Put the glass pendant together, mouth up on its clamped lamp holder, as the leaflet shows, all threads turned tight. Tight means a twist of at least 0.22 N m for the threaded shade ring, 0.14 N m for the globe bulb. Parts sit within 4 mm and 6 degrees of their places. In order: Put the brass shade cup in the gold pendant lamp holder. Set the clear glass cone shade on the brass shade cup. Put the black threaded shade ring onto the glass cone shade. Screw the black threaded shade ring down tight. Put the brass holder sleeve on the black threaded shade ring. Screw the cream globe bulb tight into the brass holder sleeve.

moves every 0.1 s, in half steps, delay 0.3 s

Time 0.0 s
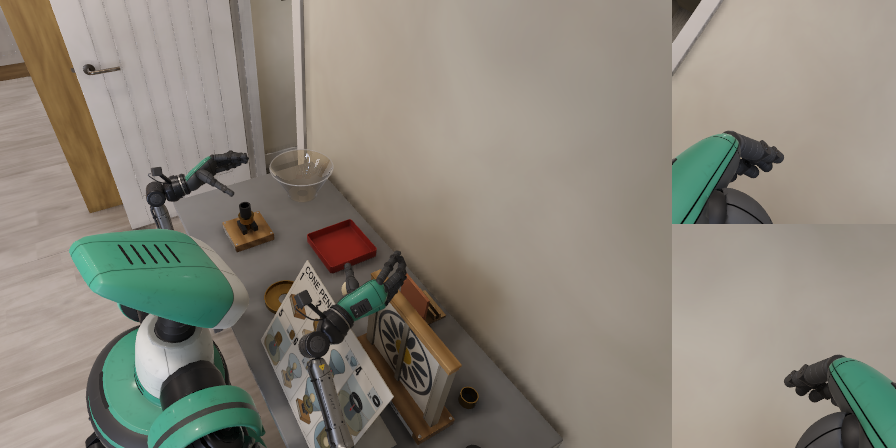C542 R525685430517505598589456487096t515488623i521606624m504606625r487607622l472604602e514743319 L437689514598511482479540411096t515512623i521394624m504394625r487393622l472396602e395776478

hold
E510499
E536496
E569493
E599490
E612488
E605489
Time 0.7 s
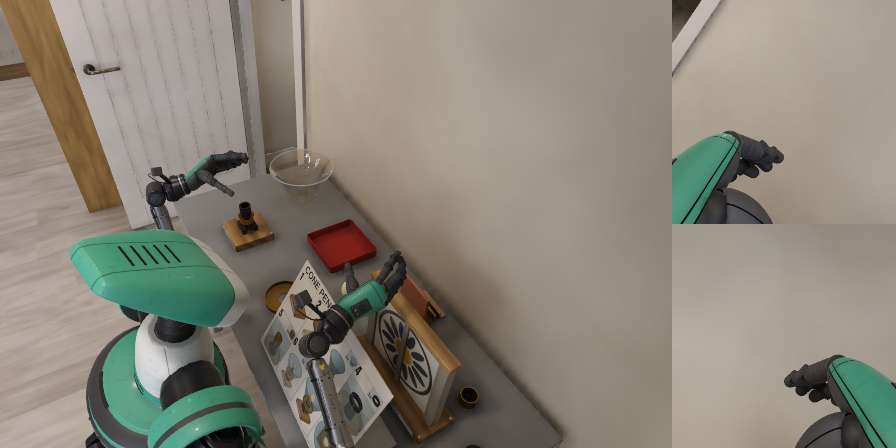C542 R525685430517505598589456487096t515488623i521606624m504606625r487607622l472604602e514743319 L437689514598511482479540411096t515512623i521394624m504394625r487393622l472396602e395776478

E578492
hold
hold
hold
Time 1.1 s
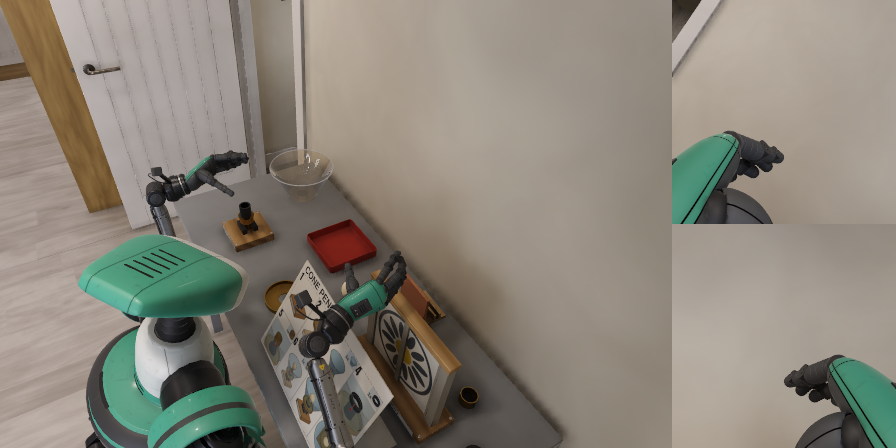C542 R525685430517505598589456487096t515488623i521606624m504606625r487607622l472604602e514743319 L437689514598511482479540411096t515512623i521394624m504394625r487393622l472396602e396776478

hold
hold
hold
hold
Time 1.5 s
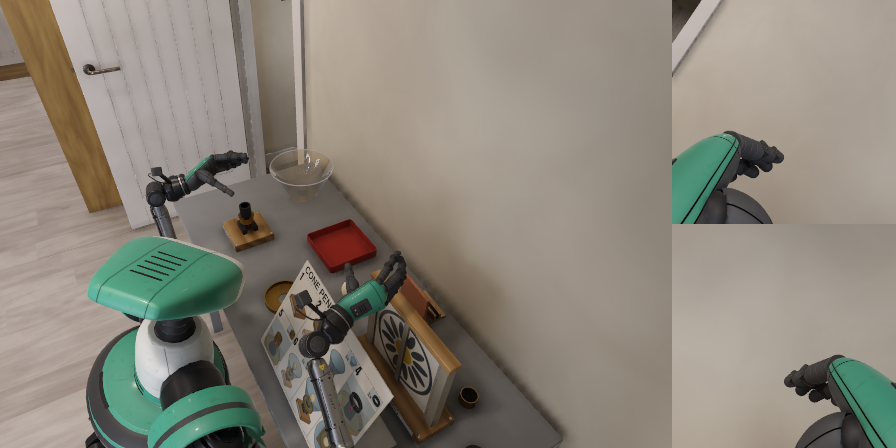C542 R525685430517505598589456487096t515488623i521606624m504606625r487607622l472604602e514743319 L437689514598511482479540411096t515512623i521394624m504394625r487393622l472396602e396776478

E494500
E475501
E446502
E414503
E384504
E360504
E345505
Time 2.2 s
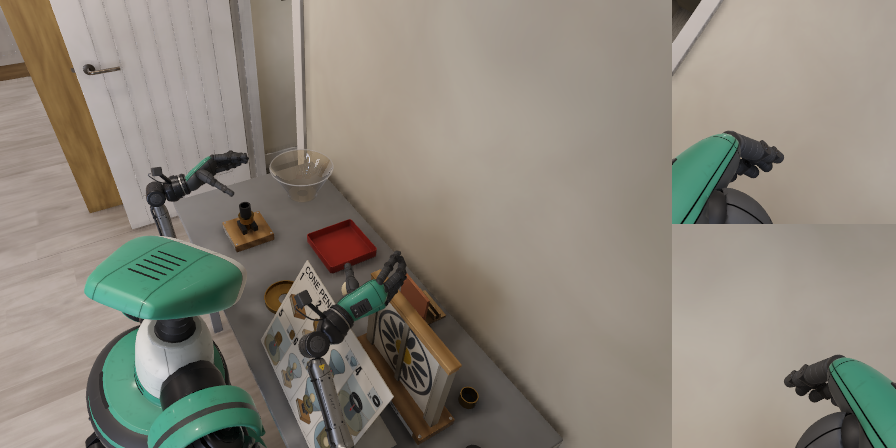C542 R525685430517505598589456487096t515488623i521606624m504606625r487607622l472604602e514743319 L437689514598511482479540411096t515512623i521394624m504394625r487393622l472396602e396776478

E339505
E343506
E356505
E378504
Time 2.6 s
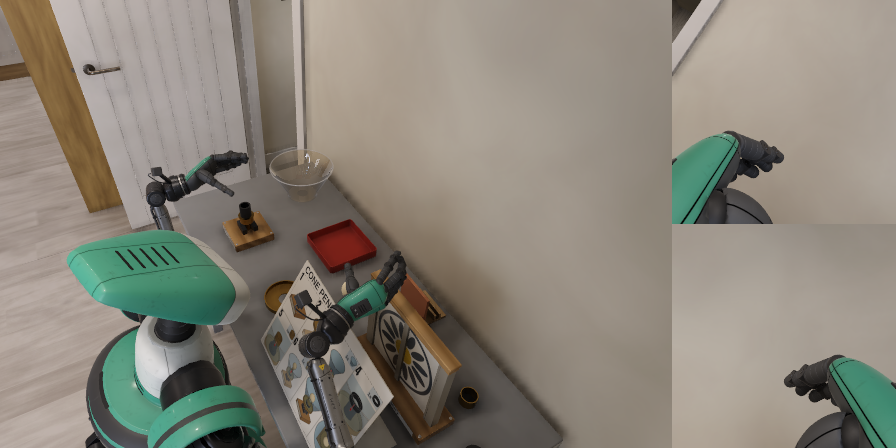C542 R525685430517505598589456487096t515488623i521606624m504606625r487607622l472604602e514743319 L437689514598511482479540411096t515512623i521394624m504394625r487393622l472396602e396776478

E408503
E442502
hold
hold
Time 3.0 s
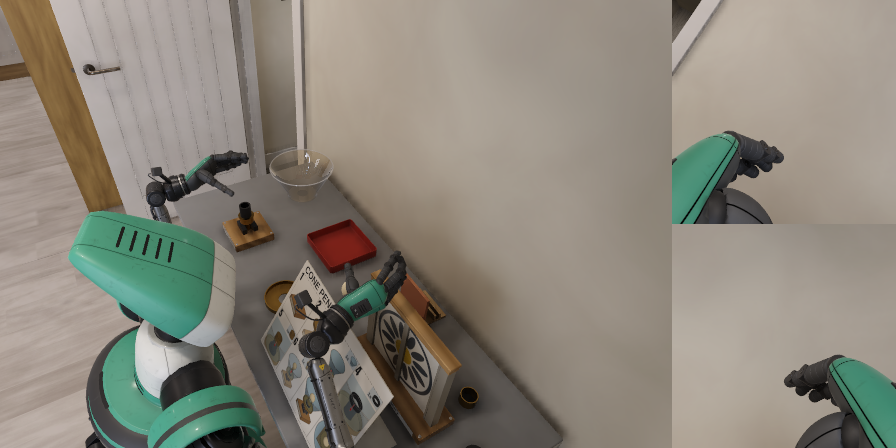C542 R525685430517505598589456487096t515488623i521606624m504606625r487607622l472604602e514743319 L437689514598511482479540411096t515512623i521394624m504394625r487393622l472396602e396776478

hold
hold
hold
hold
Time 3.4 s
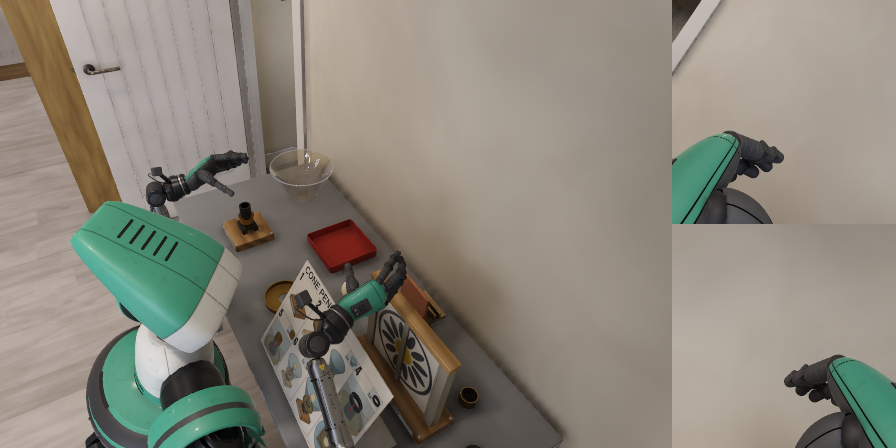C542 R525685430517505598589456487096t515488623i521606624m504606625r487607622l472604602e514743319 L437689514598511482479540411096t515512623i521394624m504394625r487393622l472396602e396776478

R500498500
R498490500e490522519 L498490498e492492497
R496474498500500498500e473544545 L496474498e481478492
R494456497e456544561 L494456497502500498500e475460489
R496446496e449530568 L496446496e475452491
R498444498e449514566 L498444498e475448495
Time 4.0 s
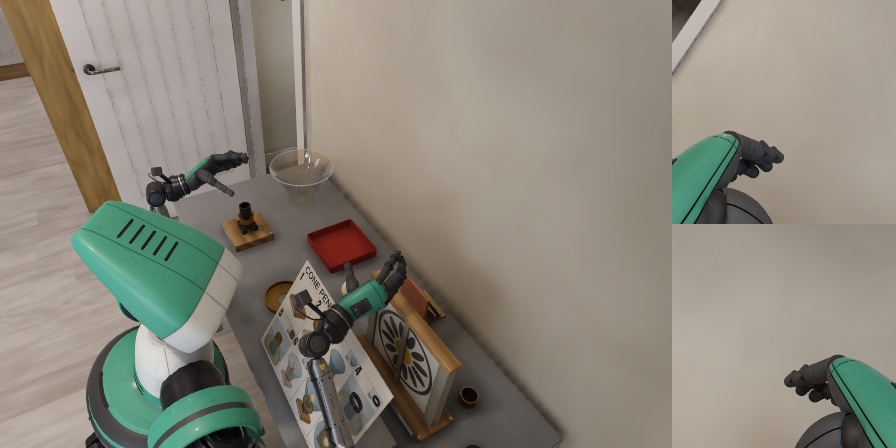C542 R525684430516506598589456488096t515488623i521606624m504606625r487607622l472604602e512747323 L437688514598511482479540411096t515512623i521394624m504394625r487393622l472396602e394774478

R502452500e451502553 L500452502e479450492
R502460502e450496544 L502460502e483456488
R502464502e448494544 L502462500e485458488
R504468502e443496547 L502466500e484460486
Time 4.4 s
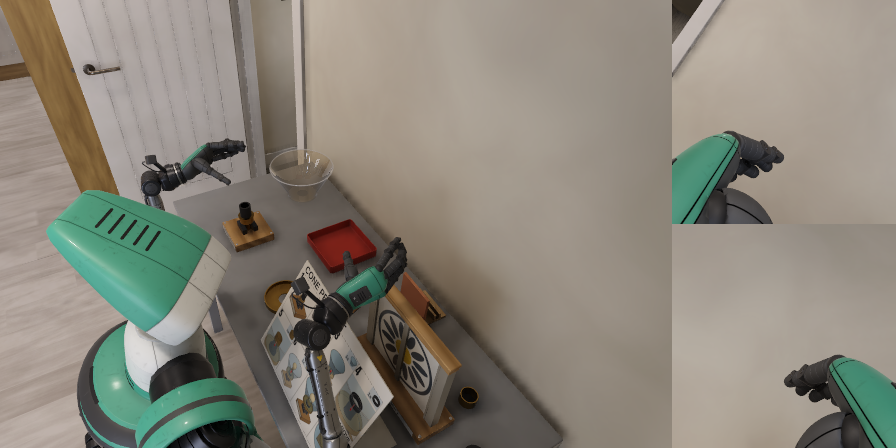C542 R524672430517505598589456488096t515488623i521606624m504606625r487607622l472604602e502750336 L436676514598510482479541411096t515512623i521394624m504394625r487393622l472396602e388763477

R504480502500500502500e434500541 L504478502498500502500e487468475
R502494502e447508534 L504494502e490484481
R502502502e474508519
Re497508508
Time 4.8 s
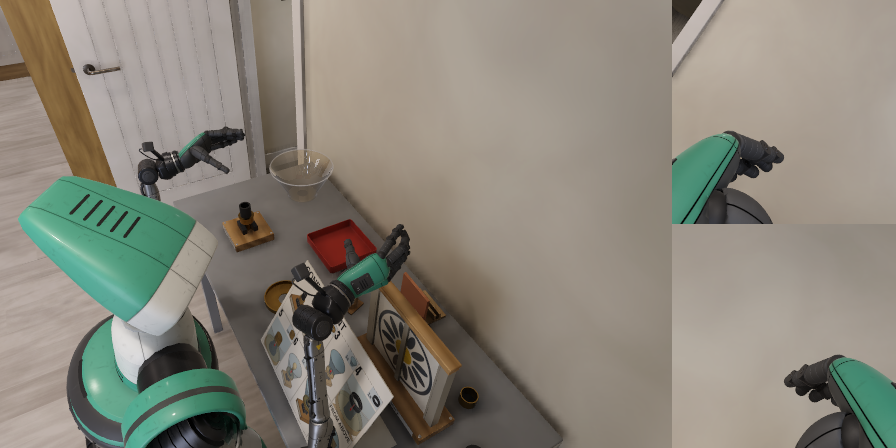C542 R524665430517506598589456487096t515488623i521606624m504606625r487607622l472604602e490749345 L436669514598510482479541411096t515512623i521394624m504394625r487393622l472396602e385755473

hold
hold
B500501500
B499505500
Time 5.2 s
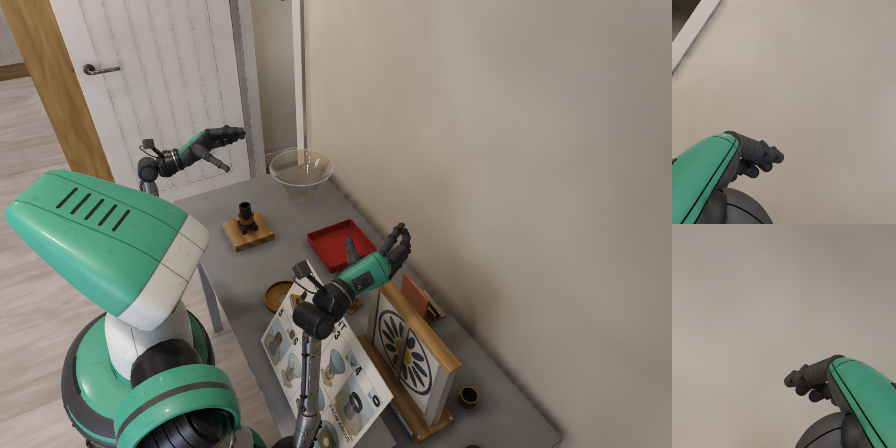C542 R525665430517506598589457488096t515488623i521606624m504606625r487607622l472604602e487750348 L437669514598511482479540411096t515512623i521394624m504394625r487393622l472396602e385754472

B499512500
B499521500
B498528501
B497535501
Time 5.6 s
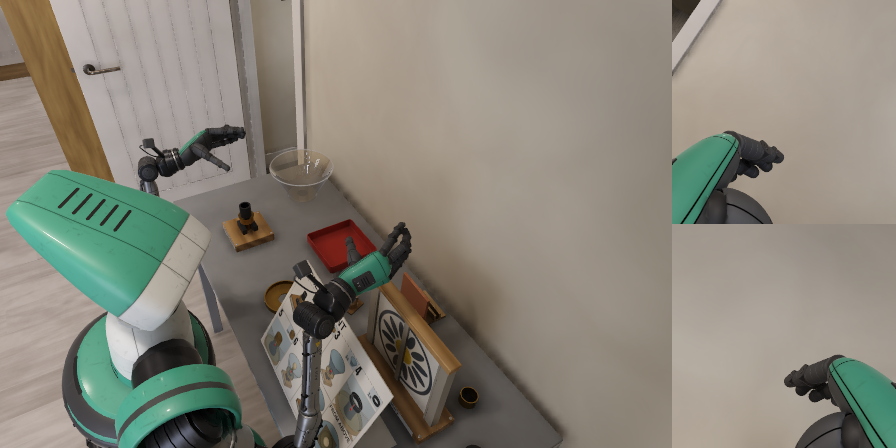C542 R524665431517505598589457487096t515488623i521606624m504606625r487607622l472604602e486750350 L436668514598511482479540411096t515512623i521394624m504394625r487393622l472396602e383754474

B497540501
B497545500
B497549500
B496552501
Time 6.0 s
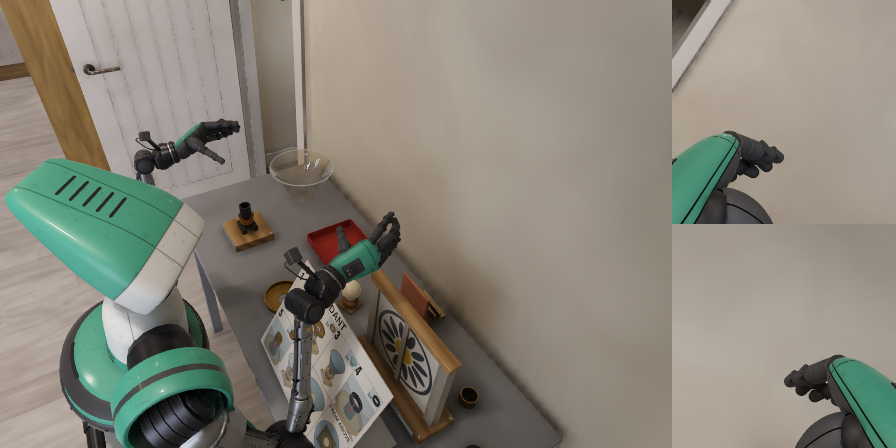C542 R517665442516505599589456488096t515488623i521606624m504606625r487607622l472604602e478750362 L429669526598511482479540411096t515512623i521394624m504394625r487393622l472396602e376754486

B496554501
B496556501
B496556501
B496554501
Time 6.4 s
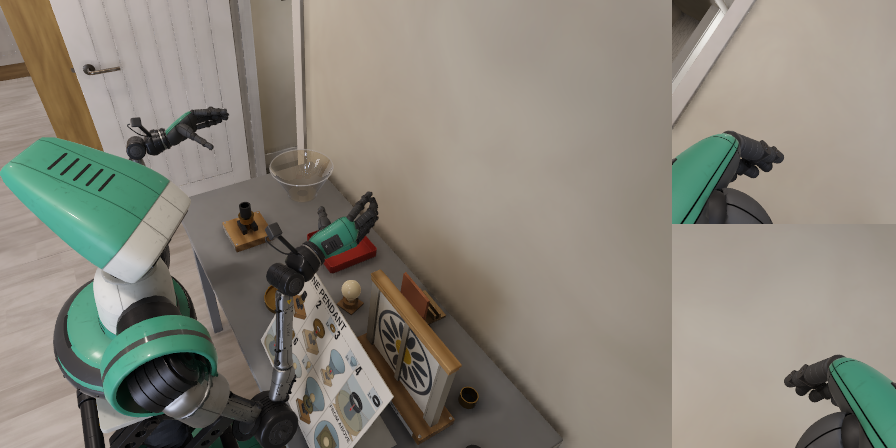C542 R506665460516506599589457488096t515488623i521606624m504606625r487607622l472604602e467750380 L418669544598511482479540411096t515512623i521394624m504394625r487393622l472396602e364754504

B496552501
L502498498 B497549500
B497544500
B497539501
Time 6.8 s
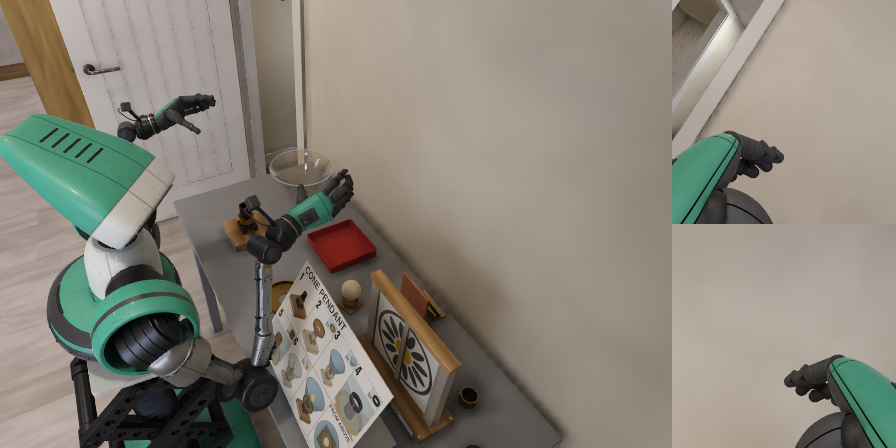C542 R493665481516506599589456488096t515488623i521606624m504606625r487607622l472604602e455750400 L405669564598511482479540411096t515512623i521394624m504394625r487393622l472396602e352754523

B497533501
B498527500
B499519500
B499512500
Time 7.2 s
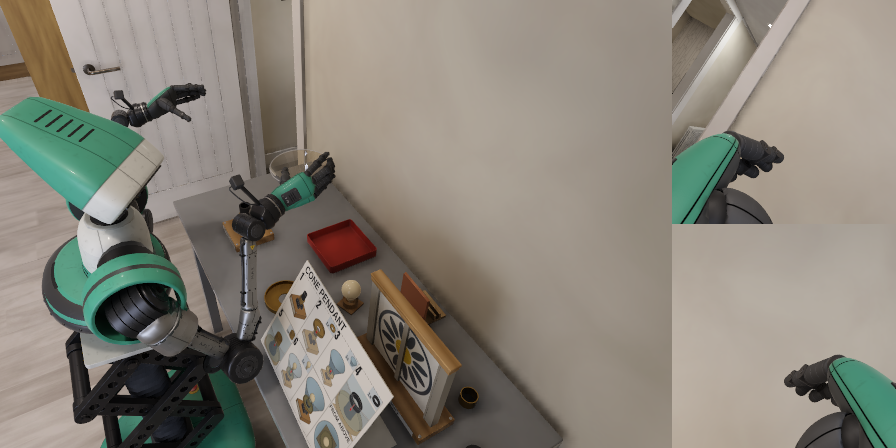C542 R483665496516506599589456488096t515488623i521606624m504606625r487607622l472604602e446750414 L395669579598511483480540411096t515512623i521394624m504394625r487393622l472396602e342754538

hold
hold
B500500500
E511503
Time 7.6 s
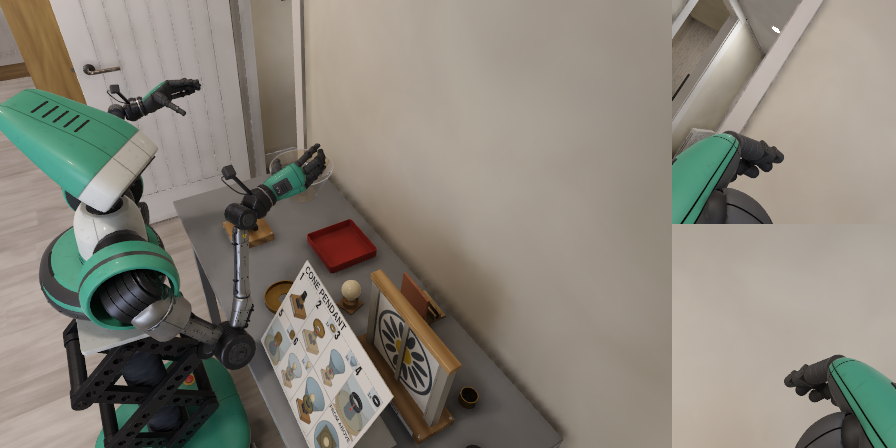C542 R479665503516506599589456488096t515488623i521606624m504606625r487607622l472604602e442750419 L391669586598511482480540411096t515512623i521394624m504394625r487393622l472396602e339754543

E536509
E569517
E597524
E610527
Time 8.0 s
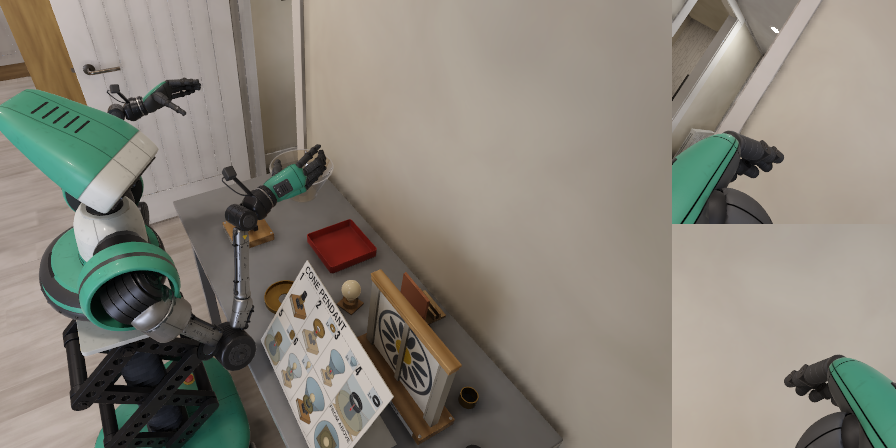C542 R480665502516505599589456488096t515488623i521606624m504606625r487607622l472604602e443750419 L391669585598511483480540411096t515512623i521394624m504394625r487393622l472396602e339754543

E602525
E574519
hold
hold
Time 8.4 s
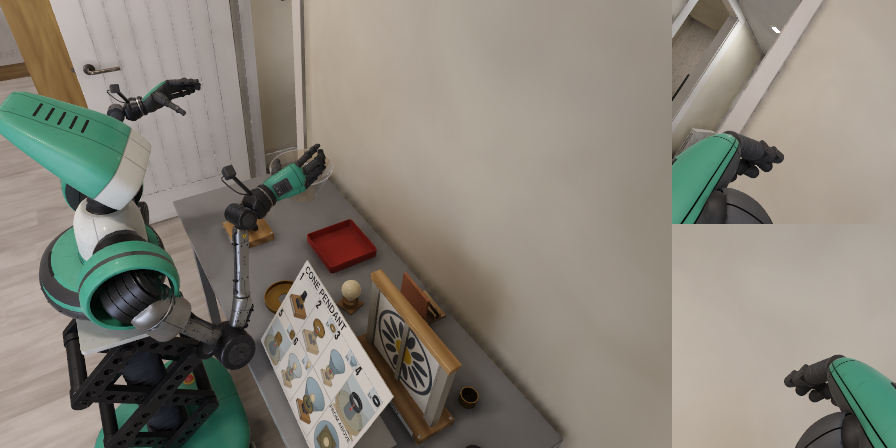C542 R480665502516505599589456488096t515488623i521606624m504606625r487607622l472604602e442750419 L391669585598511482480540411096t515512623i521394624m504394625r487393622l472396602e339754543

hold
hold
hold
hold
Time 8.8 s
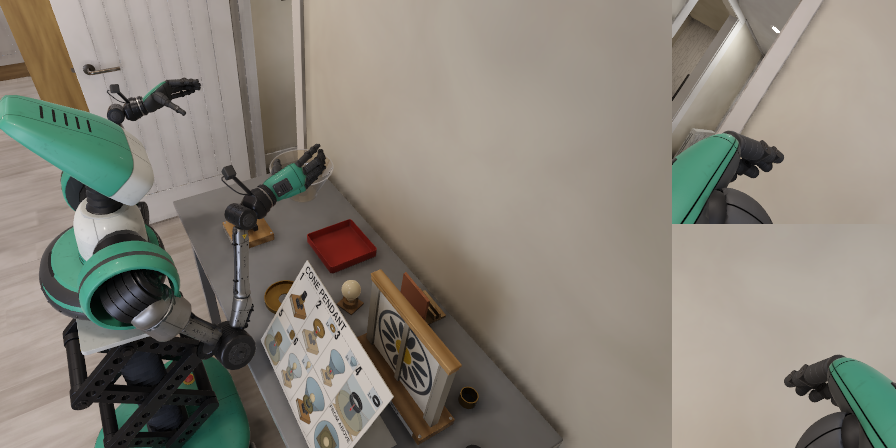C542 R479665502516506599589456488096t515488623i521606624m504606625r487607622l472604602e442750419 L391669585598511482480540411096t515512623i521394624m504394625r487393622l472396602e339754543

hold
Rt500499499i500502499
Rt500492497i500509496m500505498r500502499
Rt498485492i500517490m500514492r500510495l499505497
Rt499481487i500521485m500518487r500514491l499511492
Rt499484487i500517487m500517486r500520485l498517485
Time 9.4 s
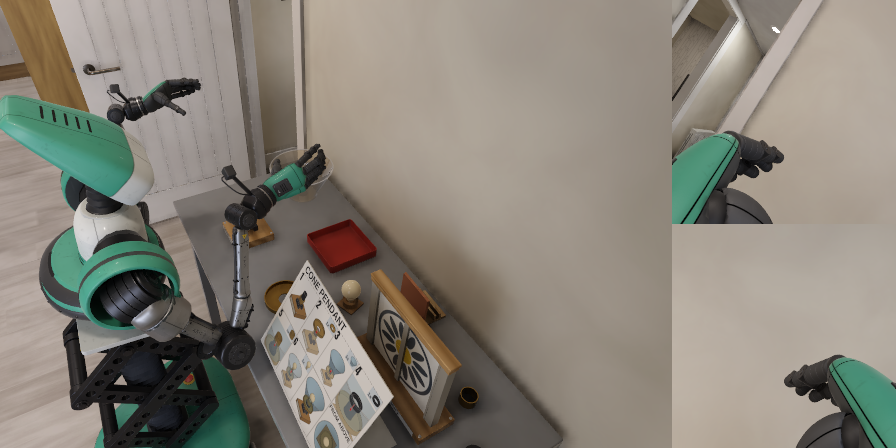C542 R479665502516506599589456488096t515486622i521607624m504608625r487607621l472604602e442750419 L391669585598511482480540411096t515512623i521394624m504394625r487393622l472396602e339754543

Rt501490491i500511490m500511491r500514489l499513488
Ri500504495r500508493
Ri500501498r500503497l499505494
Rm500501499
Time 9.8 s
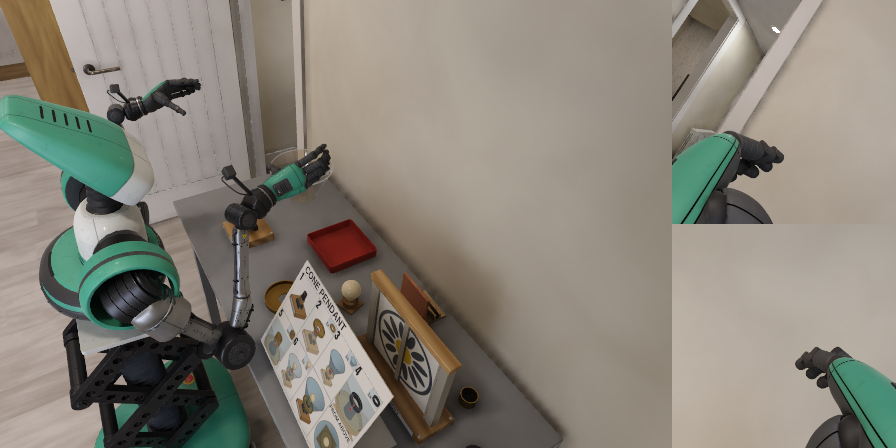C542 R479665502516506599589456488096t514465608i521629609m504628610r487628607l470620589e442750419 L391669585598511482480540411096t515512623i521394624m504394625r487393622l472396602e339754543

R500508504497500501500
R498536520486500504500
R495586543467498510500e504500475
R493648560447498514500e510498457
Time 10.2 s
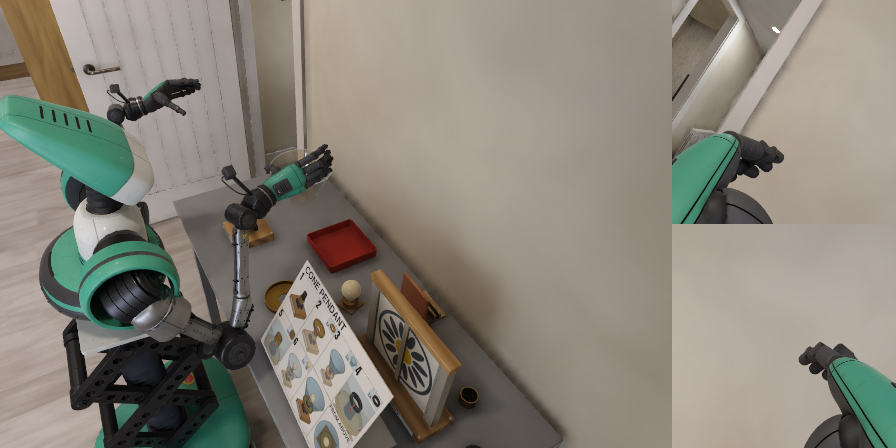C542 R479665502516506599589457488096t515464607i521630607m504630608r487631604l469625583e442750419 L391669585598511482480540411096t515512623i521394624m504394625r487393622l472396602e339754543

R487708557427498517500e508498443
R481758535412500520500e508498436
R472782496403502520500e508492431
R468784451399504518500e506490430
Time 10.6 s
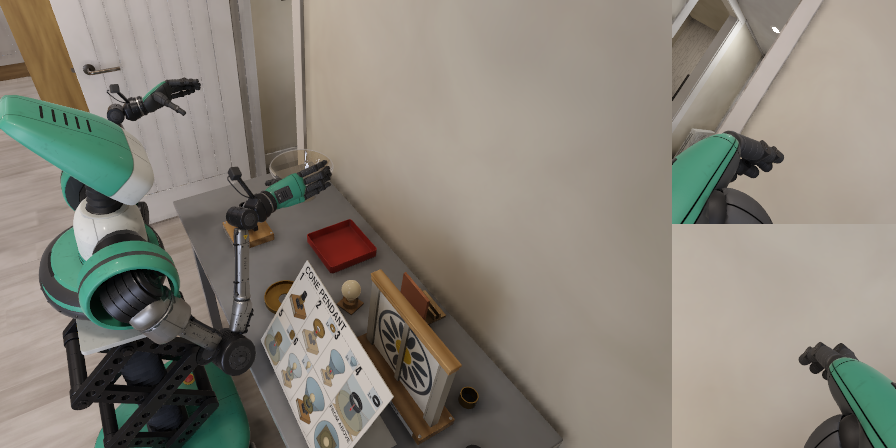C542 R477696513513541590593463504096t515464607i521630607m504631608r487631604l469625583e443750412 L391669585598511483480540411096t515512623i521394624m504394625r487393622l472396602e339754543

R465758413406504515500e503486436
R466712395416504511500e503486445
R472654401433502509500e502488458
R482592429456502506500e502492476
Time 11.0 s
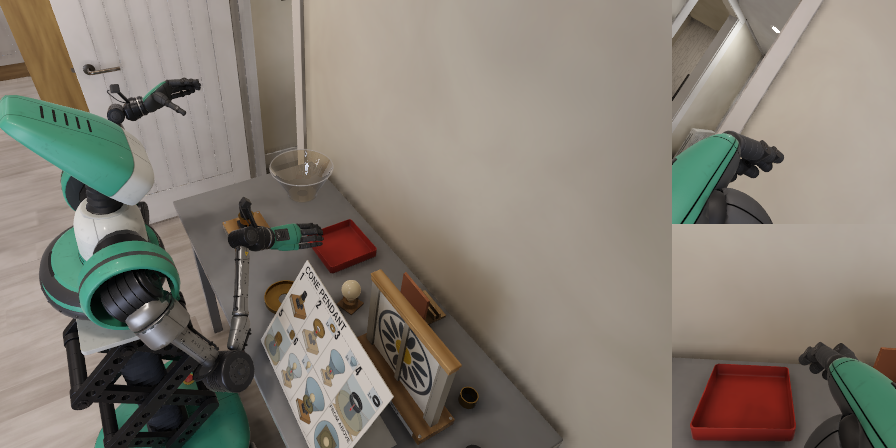C542 R471756503506590542597484520096t515464607i521630607m504631608r487631604l469625583e444749397 L391669585598511482480540411096t515512623i521394624m504394625r487393622l472396602e339754543

R491540466
R498510492493500501500
hold
hold
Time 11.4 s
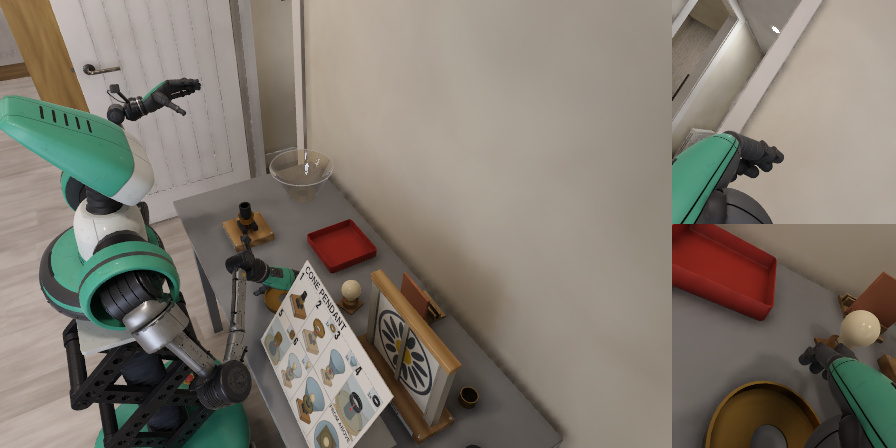C542 R466779486503599510597495522096t515464607i521630607m504631608r487631604l469625583e444747390 L391669585598511482480540411096t515512623i521394624m504394625r487393622l472396602e339754543

hold
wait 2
R500498500
hold
hold
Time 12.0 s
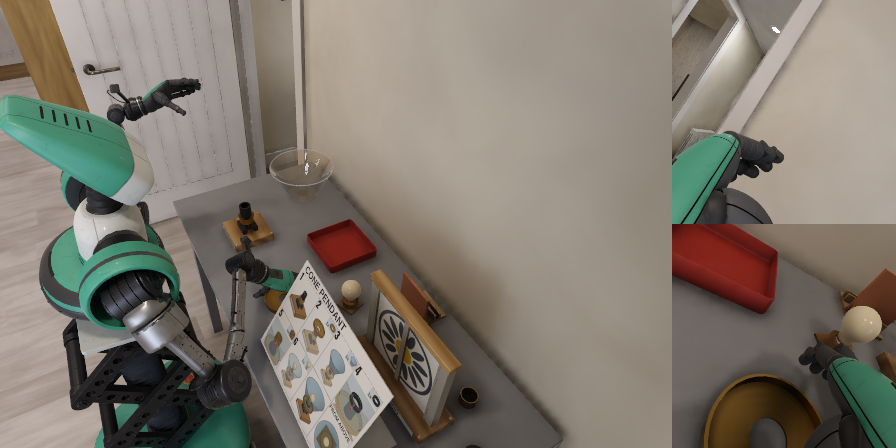C542 R466779486503600509597495522096t515464607i521630607m504631608r487631604l469625583e444747391 L391669585598511482480540411096t515512623i521394624m504394625r487393622l472396602e339754543

hold
R499502502
R498506504
R497508505
R497508505
R497508505502500501500
R497510505
